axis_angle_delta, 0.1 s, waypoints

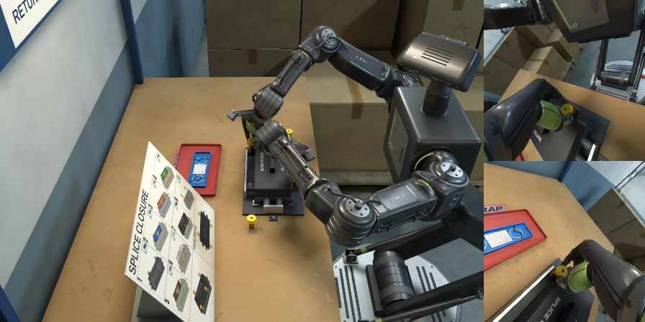R 528 -87 92, 0 0 -100, 39 -92 0, 10, tips 12 29 124, 15 63 125, 6 45 63, -10 42 56, -22 41 51. L 394 85 93, 0 0 -100, 59 80 0, 10, tips 16 -30 124, 15 -64 125, 7 -45 63, -10 -43 56, -22 -42 51. Base. Camera 491 1135 996, 4 -78 -63, -100 -3 -2

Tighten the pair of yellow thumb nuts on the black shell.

right position: 0.0 0.2 -0.1; rotation: -0.02 0.01 -1.00 27.0; gripper: 0.0; thumb: 0.6 1.5 -0.4; index: 0.2 -1.2 -0.4; middle: 0.0 0.0 0.0; ring: 0.0 0.0 0.0; little: 0.0 0.0 0.0
left position: 0.0 -0.1 0.0; rotation: 0.00 0.01 -1.00 27.7; gripper: 0.0; thumb: -0.2 -1.4 -0.4; index: 0.2 1.3 -0.4; middle: 0.0 0.1 0.1; ring: 0.0 0.0 0.0; little: 0.0 0.0 0.0
base: 0.0 0.0 0.0
